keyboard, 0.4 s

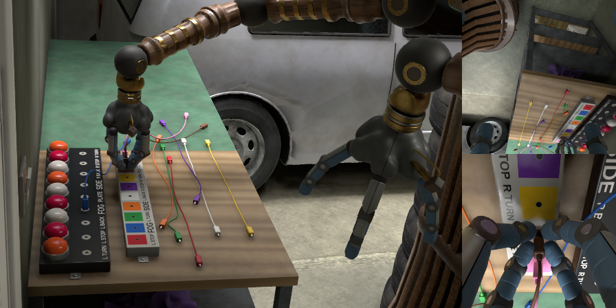R -199 827 1702, -1 100 6, -84 -4 54, 16, tips 0 -18 179, 17 0 179, 1 18 179, -18 -1 179. L 286 563 1050, -9 98 19, -35 15 -93, 195, tips 0 110 179, 110 0 179, 0 -110 179, -110 0 179. Base. Camera 885, 4 42 91, 100 -10 0

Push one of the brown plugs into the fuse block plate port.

R> d1 f3 s2 x15 middle -1 -2 -1 ring 1 1 0
